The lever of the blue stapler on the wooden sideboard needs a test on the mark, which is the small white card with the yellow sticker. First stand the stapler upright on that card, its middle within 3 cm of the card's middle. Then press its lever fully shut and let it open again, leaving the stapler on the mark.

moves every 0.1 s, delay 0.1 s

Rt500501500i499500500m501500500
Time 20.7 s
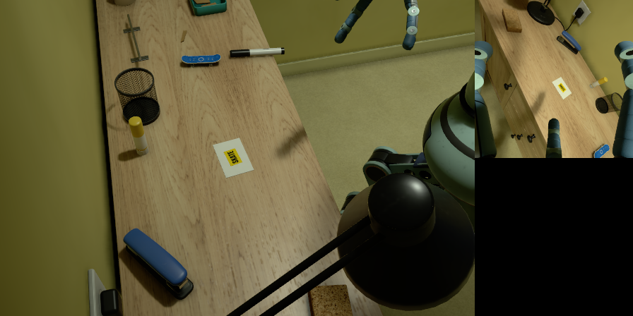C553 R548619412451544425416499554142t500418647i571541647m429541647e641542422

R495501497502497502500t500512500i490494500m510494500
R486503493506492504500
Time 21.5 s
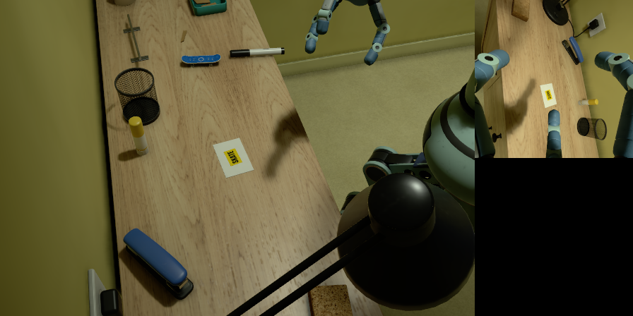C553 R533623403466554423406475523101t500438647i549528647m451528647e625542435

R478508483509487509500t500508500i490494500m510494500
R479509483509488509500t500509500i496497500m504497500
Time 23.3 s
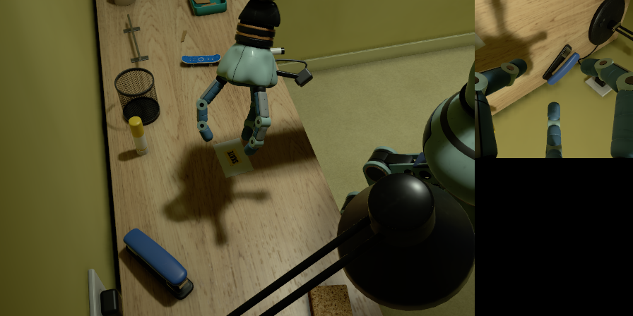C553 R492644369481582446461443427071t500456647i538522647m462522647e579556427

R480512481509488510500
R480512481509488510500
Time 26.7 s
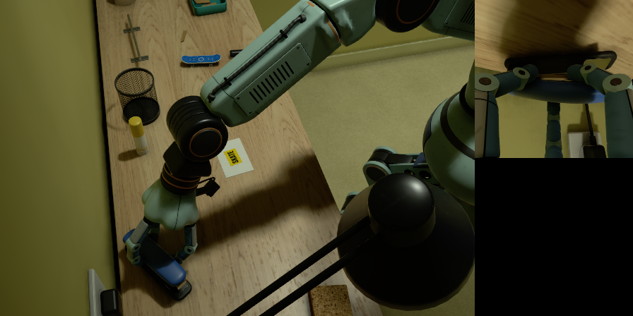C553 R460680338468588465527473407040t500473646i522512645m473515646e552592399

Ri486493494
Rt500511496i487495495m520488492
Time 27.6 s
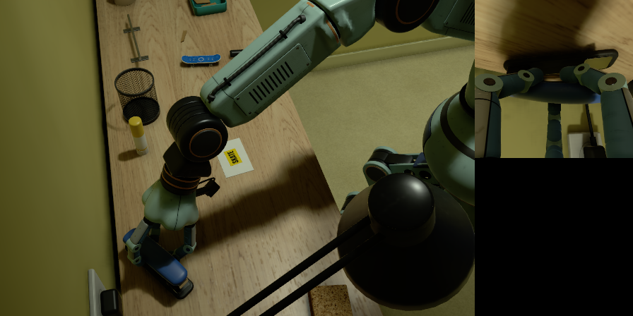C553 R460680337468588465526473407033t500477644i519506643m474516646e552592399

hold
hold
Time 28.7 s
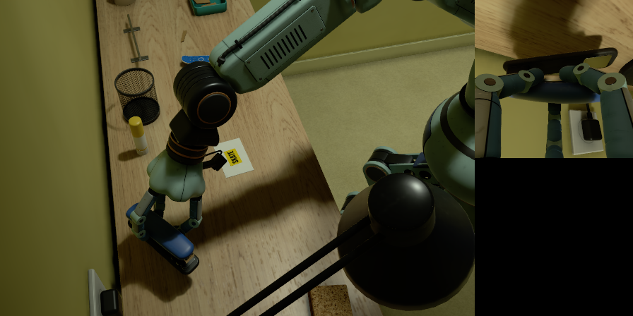C553 R464667345467588466524473407032t500478644i519505643m474516646e557580405

R524497543501511499500i487502496m519487492
R524499542501511499500
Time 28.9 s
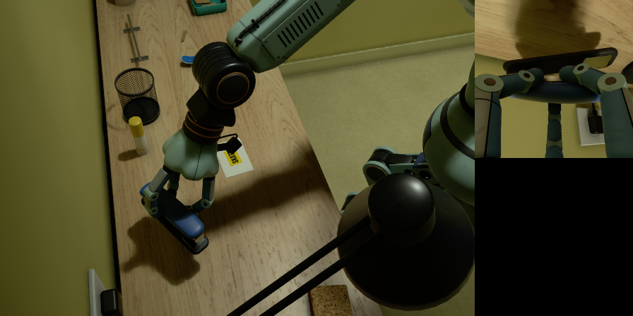C553 R470665356463588469516473405032t500478644i519505643m474516646e564570412

R523500543500511500500
R523500543500511500500
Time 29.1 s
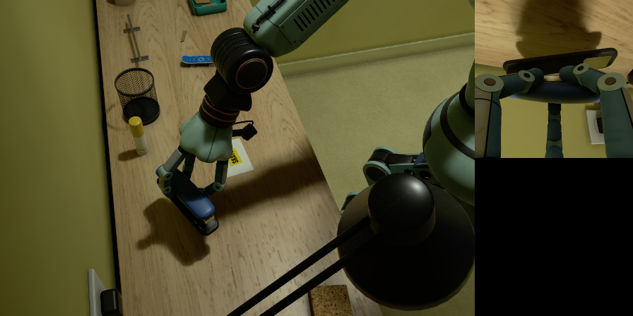C553 R476665366461588473507473404032t500478644i518505643m474516646e569564417

R524500544500511499500
R523501542501510499500
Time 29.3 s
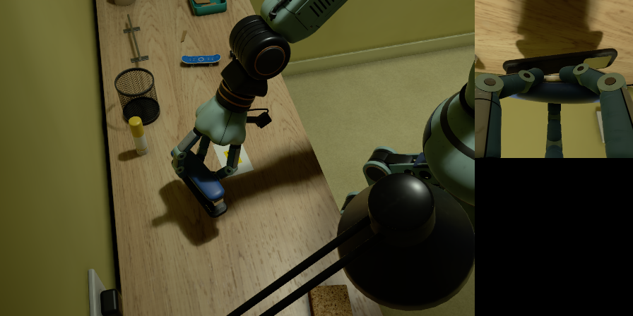C553 R481665375458588476499473404032t500478644i518505643m474516646e574560422

R522503542501510499500
R521508539500510500500
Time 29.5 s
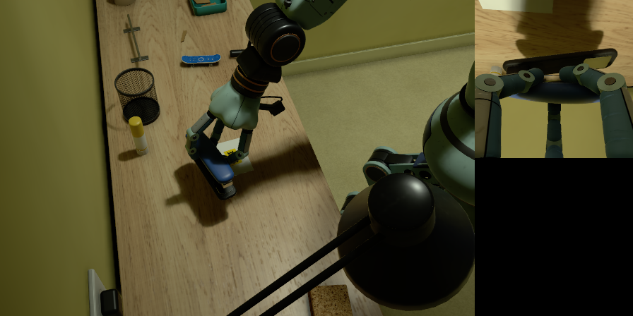C553 R486666384457588479492473404032t500478644i518505643m474516646e578557425

R519514534500510500500
R514516524501508499500i487503495
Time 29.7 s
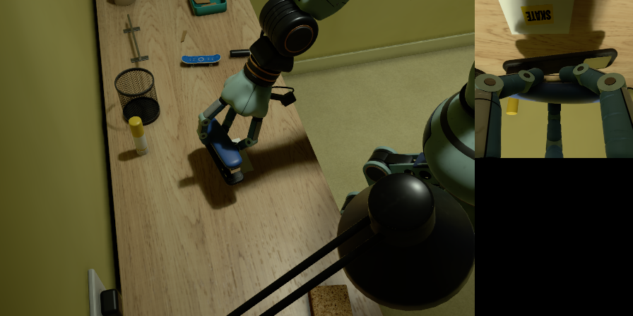C553 R490668393455588482485473405032t500478644i518505643m474516646e580555428

R508513516501505499500
R504507508
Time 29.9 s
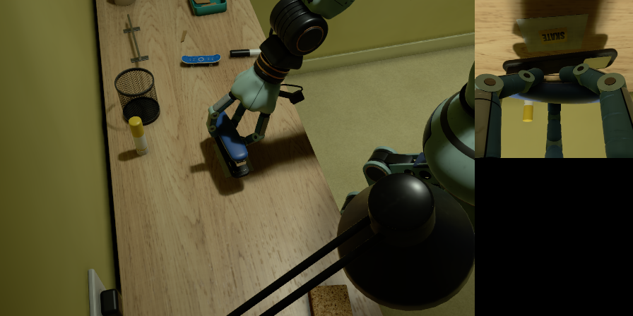C553 R493671398455588485480473406032t500478644i518505643m474516646e580555429

R502502502500501500500
R500500500
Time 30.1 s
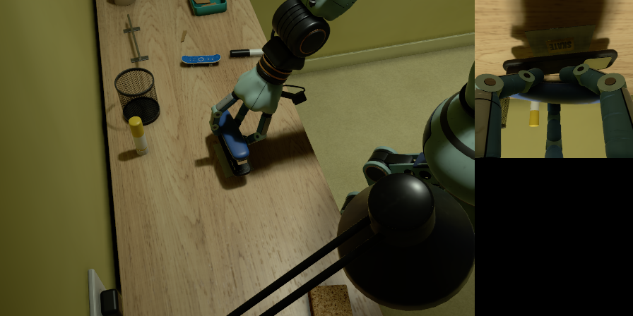C553 R493673399455588485479473406032t500478644i518506643m473516646e580555429

hold
hold
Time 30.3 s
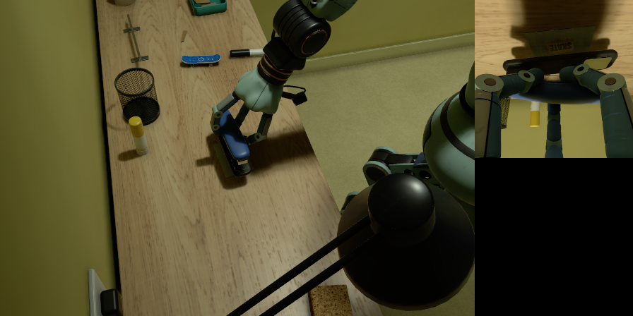C553 R493673399455588485478473406032t500478644i518506643m473516646e580556429

hold
R502509499498499501500
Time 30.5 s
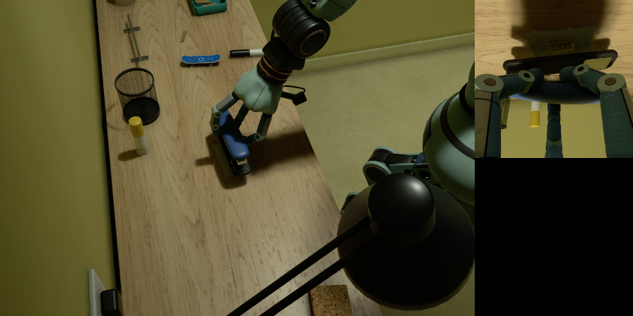C553 R493673399455588485478473406032t500478644i518506643m473516646e580556429

R503519499496498501500
R501519500496498501500
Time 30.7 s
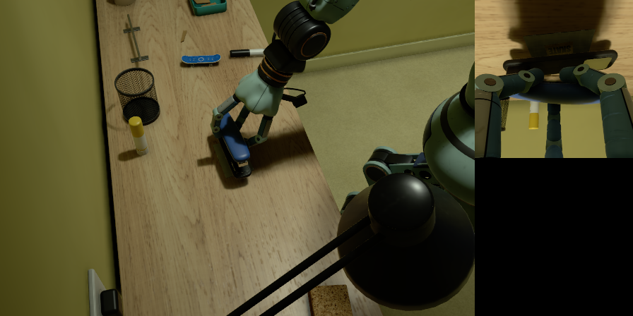C553 R494675398455587483479471406032t500478644i518506643m473516646e579556429

R500514501t500505498i490502496m515490494
R501507500t500502499i497501499m505497498
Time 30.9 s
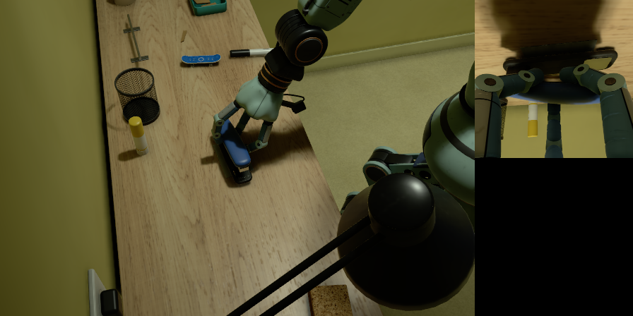C553 R494680399454587481481469407032t500479644i517506643m473516647e576558429

Rt500498500i501500500m499500500
Rt500496501i504501501m498501500
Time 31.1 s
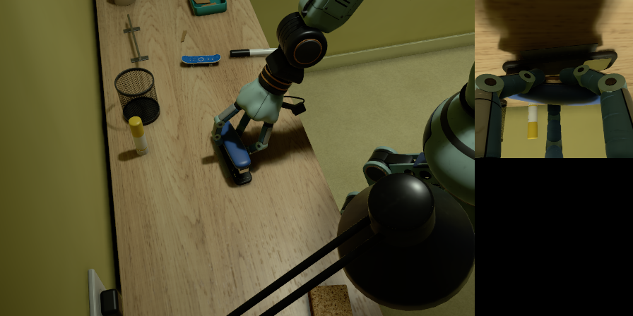C553 R494680398454587481481469407033t500479643i517506643m471517647e576558429

Rt500494501i506503501m497502500
Rt500490502i513510503m495503500
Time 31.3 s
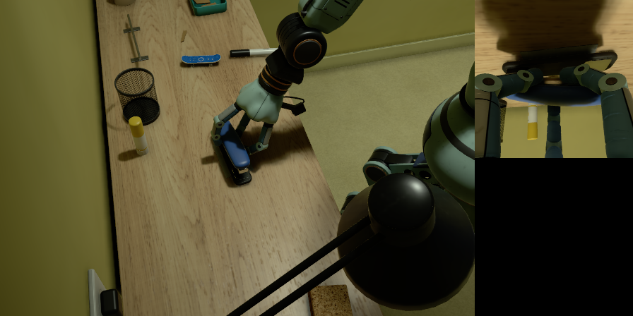C553 R494680398454587481481469407036t500476644i519506643m470517647e575558429

Rt500491502
Rt500493502i508508503m499500500
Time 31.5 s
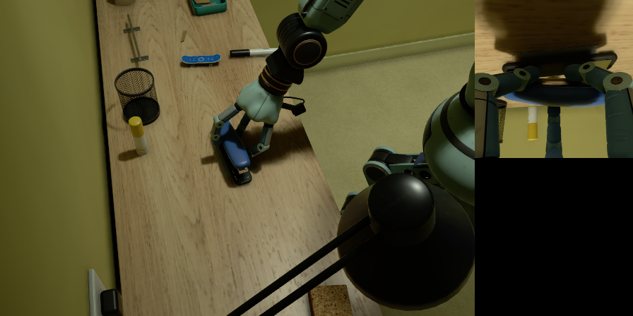C553 R494680398454587481481469407051t500469645i528513645m467519647e575558429

Rt500492501i507506501m499501500
R500499500t500492501i506505501m498501500
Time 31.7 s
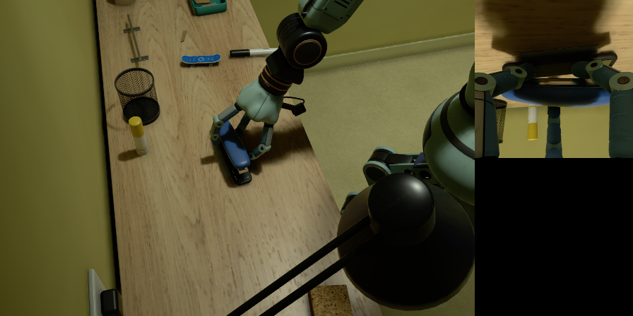C553 R494680398454587481481469407057t500465646i531517646m467519647e575558429

Ri505504500
R501498500
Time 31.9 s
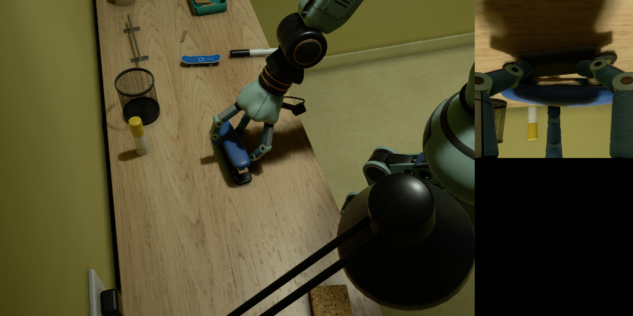C553 R494680399454587481481469407064t500460647i535519647m465520647e576558429

R501497500
Rt500499500
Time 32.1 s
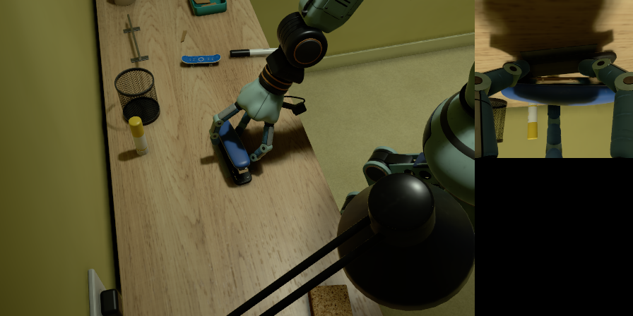C553 R494680399454587480481469407066t500459647i536520646m465521647e576558429

hold
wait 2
R504491502
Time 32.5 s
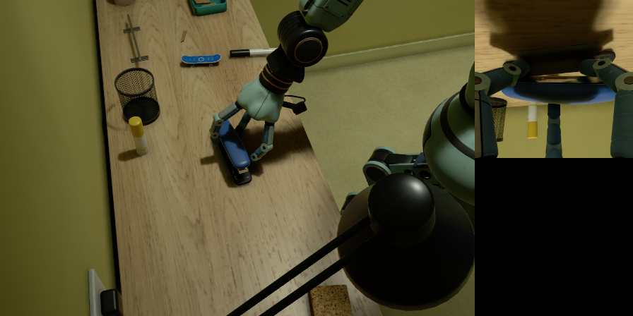C553 R494679398454587480481469407067t500459647i536521646m465521647e576558429

R509482503t500506500i496498500m505497500
R512477505
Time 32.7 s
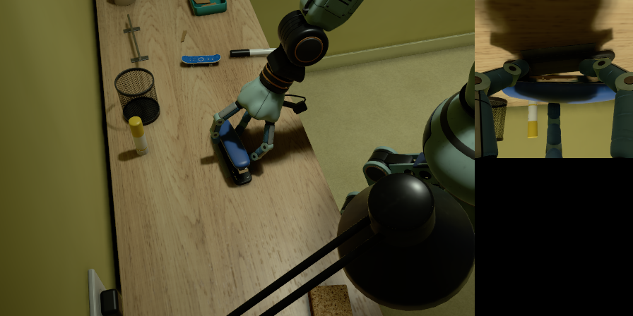C553 R495677399454587480481469407067t500459647i536521646m465521647e580556430

R512477505t500506500i496498500
R509481503501500499500t500506500i496498500m505497500
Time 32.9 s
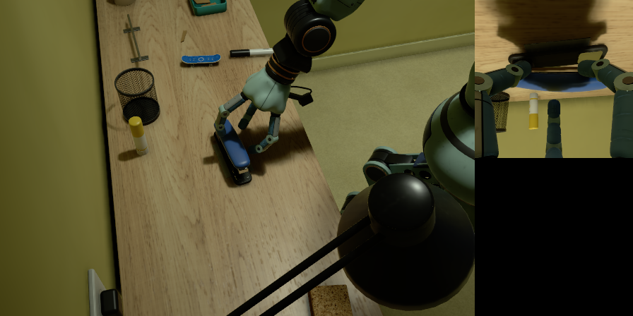C553 R498672400454587480481469407058t500464647i533519647m468518647e585553431

R506486500502499499500t500506500i496498500m505497500
R503490497502498499500t500506500i496498500m505497500
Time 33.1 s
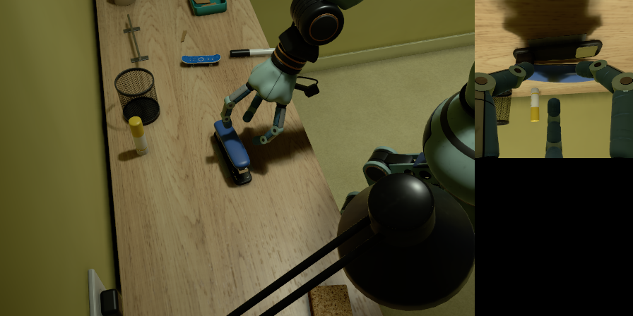C553 R500668401455587481481470407053t500467647i531518647m471517647e588551432

R500492494t500506500i496498500m505497500
R498495491501499499500t500506500i496498500m505497500
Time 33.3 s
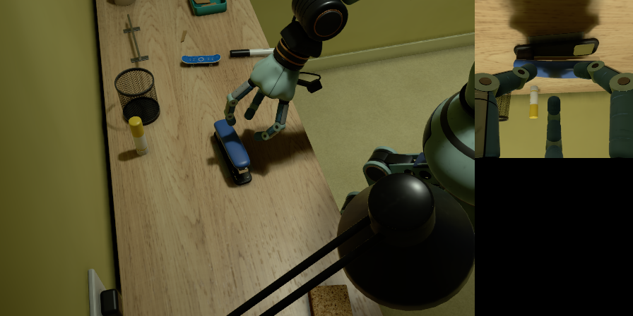C553 R500666400455588482482471406046t500471647i529517646m474515647e589551431

R496497489502499499500t500506500i496498500m505497500
R495498488502499499500t500506500i496497500m505497500
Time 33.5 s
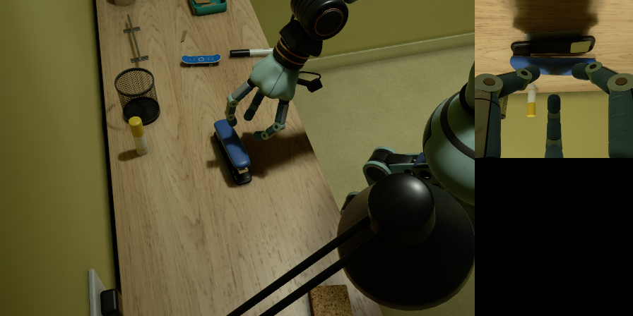C553 R500665398456588482482472406040t500475647i527516646m477514647e588551430

R495499489502499499500t500506500i496497500m505497500
R495499488501499499500t500506500i496497500m505497500
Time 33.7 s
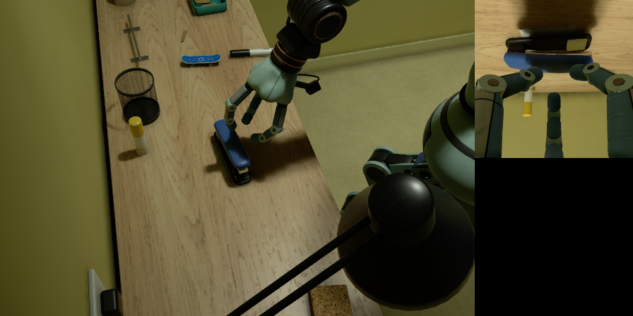C553 R499665395457589483483474405033t500478647i524514646m479512647e587552429

R496500488501499499500t500506500i496498500m505497500
R496500489502499499500t500506500i496498500m505497500
